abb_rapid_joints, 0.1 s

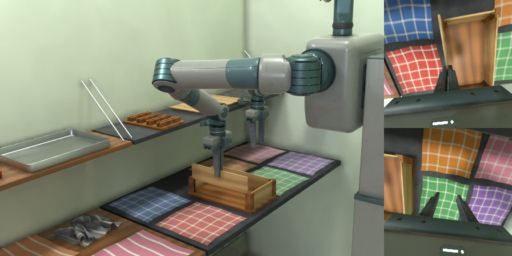R joints 73 49 -94 108 -106 77 -119, 550 -272 157, 0 0 -100, 0 -100 0, 55. L joints 91 22 -125 111 77 -58 92, 503 92 134, 1 -1 -100, -1 -100 1, 5. Torso joints 813. Base. Camera -551 1476 816, 63 -73 -27, -77 -64 -4
T_ROB_R: MoveAbsJ [73.3,49.4,-94.2,108.4,-106.0,77.4,-118.8], vmax, fine, tool0;
T_ROB_R: g_MoveTo 55.2;
T_ROB_L: MoveAbsJ [91.2,22.3,-124.5,111.4,76.6,-57.8,92.3], vmax, fine, tool0;
T_ROB_L: g_MoveTo 5.1;
Set_torso [813.3];
Set_base [0.0,0.0,0.0];

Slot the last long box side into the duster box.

T_ROB_L: MoveAbsJ [90.9,22.3,-124.6,111.2,76.3,-57.7,92.4], vmax, fine, tool0;
T_ROB_L: g_MoveTo 0.0;
Set_base [0.0,-0.1,0.0];
